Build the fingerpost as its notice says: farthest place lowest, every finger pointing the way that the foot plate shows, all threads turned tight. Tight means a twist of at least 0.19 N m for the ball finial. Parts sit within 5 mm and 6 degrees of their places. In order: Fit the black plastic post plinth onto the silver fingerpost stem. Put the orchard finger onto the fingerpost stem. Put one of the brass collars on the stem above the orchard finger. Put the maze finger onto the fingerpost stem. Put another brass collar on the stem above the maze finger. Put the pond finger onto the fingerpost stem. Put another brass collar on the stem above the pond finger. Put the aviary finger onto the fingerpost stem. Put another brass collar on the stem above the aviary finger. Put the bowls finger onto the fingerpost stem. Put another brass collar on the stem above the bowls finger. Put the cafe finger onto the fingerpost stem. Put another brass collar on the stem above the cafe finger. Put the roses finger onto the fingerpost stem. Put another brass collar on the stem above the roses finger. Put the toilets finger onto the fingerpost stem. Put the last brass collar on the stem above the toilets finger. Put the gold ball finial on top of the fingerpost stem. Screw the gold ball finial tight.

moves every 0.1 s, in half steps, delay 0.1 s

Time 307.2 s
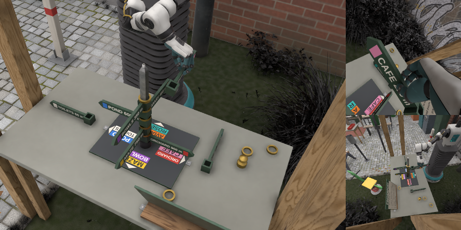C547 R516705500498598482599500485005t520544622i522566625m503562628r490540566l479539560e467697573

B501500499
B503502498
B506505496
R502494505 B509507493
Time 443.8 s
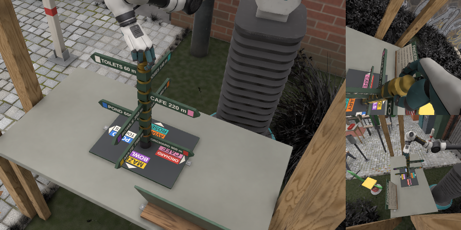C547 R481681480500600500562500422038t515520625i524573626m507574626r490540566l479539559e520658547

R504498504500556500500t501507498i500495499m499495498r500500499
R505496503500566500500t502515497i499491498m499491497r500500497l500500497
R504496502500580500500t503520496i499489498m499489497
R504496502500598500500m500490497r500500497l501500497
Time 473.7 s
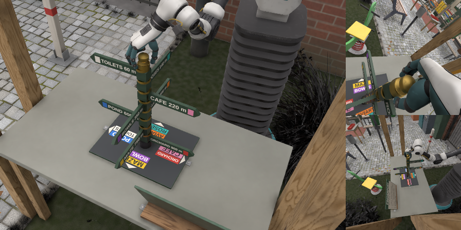C547 R482682480500600500415500448047t514516624i524577625m506578625r490540561l478540555e536684545

R504496502500386500500r500500502l501499504
R504496502498386499500r500500502l500500503
R504496502499386497500r500500502
R502494501499386497500r500500502l500500501
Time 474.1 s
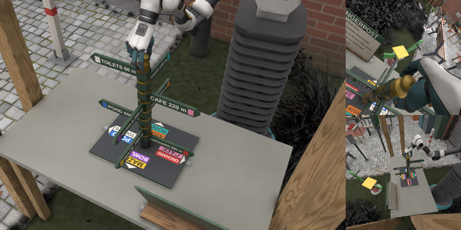C547 R482682480499600501478501403047t515516624i524577625m506578625r490541564l479539559e523680554

R502494501499394497500
R504494502499416497500
R504494502498436499500
R504496502500446500500
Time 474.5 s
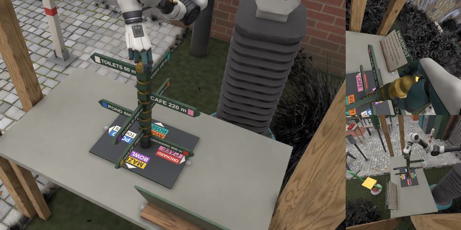C547 R482682480500600501543501410047t515516624i524577625m506578625r490541565l479539560e520666550

R503496504500452500500
R504496504500468500500
hold
R505496503499498502500
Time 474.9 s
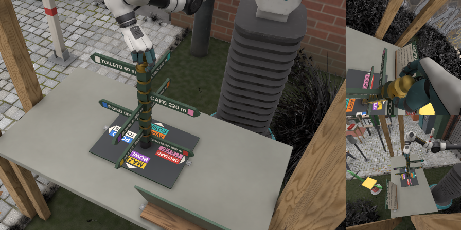C547 R482682480500600500566500425047t515516624i524577625m506578625r490541565l479539560e520654546

hold
hold
hold
R504498504500502500500t500505500i500495500m500495500
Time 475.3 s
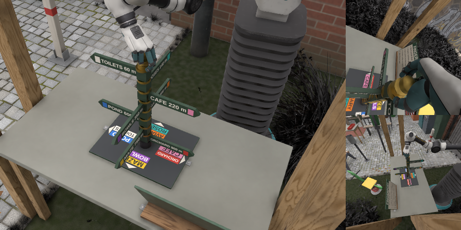C547 R482682480500600500566500425047t515516624i524577625m506578625r490541565l479539560e520655546

R504498504500504500500
R503498504500510500500t500505500i500495500m500495500
R504496502500520500500t500499500i500495500m500495500
R505496503500538500500i500499500m500495500
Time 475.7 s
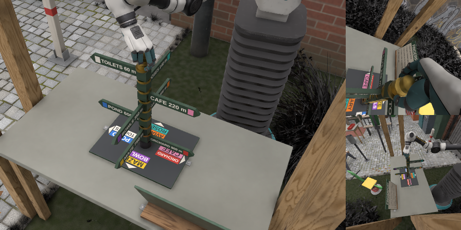C547 R482682480500600500561500421039t515519625i524572626m506573625r490541565l479539560e520659547

R505496503500556500500t500503500i499498500m500499500
R503496504500566500500t501512498i499495499m500496498r500500499l500500498
R502496505500580500500t502519496i499491498m500493497r500500497l501500497
R503498504500598500500t502520495i499490497m500490496
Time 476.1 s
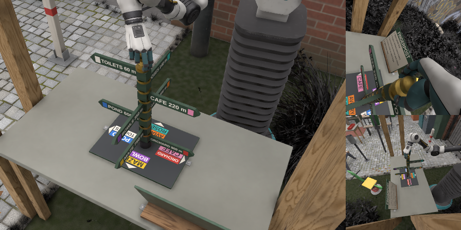C547 R482682480500600501520500402036t515521624i524572626m506572625r490541564l479539558e520674554

R504496502499612502500i498488497m499488496r500500497l501501497
R502496501500616500500r500500497
R501496503500618500500t502518496l500500498
R501496503502618501500r500500497l500500498
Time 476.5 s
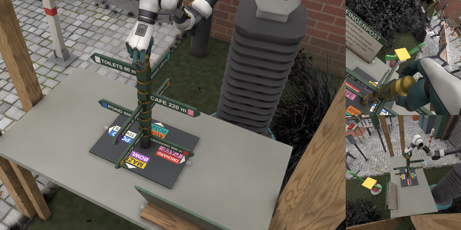C547 R482682480501600500454500411035t514522624i524571625m506572625r490541561l479540555e526683553

R502496505502616501500
R502496505502616501500t502519496r500501497l500501498
R502496505502616501500
R504496506502614501500
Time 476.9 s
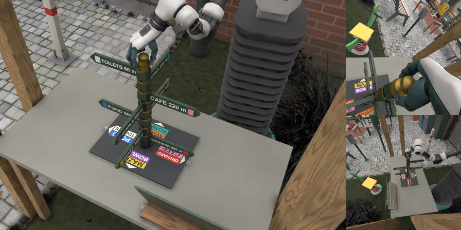C547 R482682479501600499402501482035t515522624i524571625m506572625r490541558l479540552e542680539

R504494506502602501500r499501498l500501499
R504494506504582502500
R504496504502568501500
R504496504502562501500
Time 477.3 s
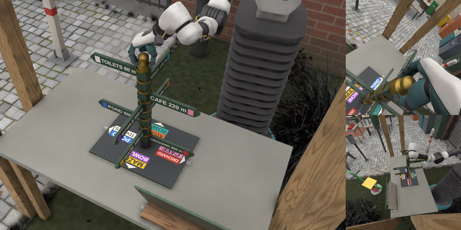C547 R481682479500600500409500542035t515522624i524571625m506572625r490542556l478541551e545665532

R506494505500544500500
R506494505500522500500
hold
hold
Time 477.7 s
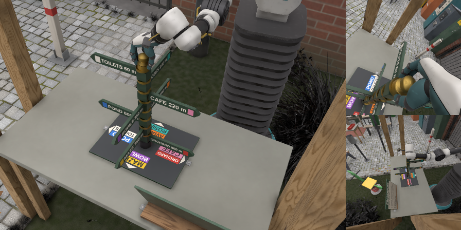C547 R481682480499600500420500560035t515522624i524571625m506572625r490542556l478541551e545657529

hold
R504496504501484498500t501513497i499492498m500492498r500501500
R504494504501466498500t500504500i500498500m500498500r500501500
R504494504500446500500t499499500i500501500m500501500r500499500
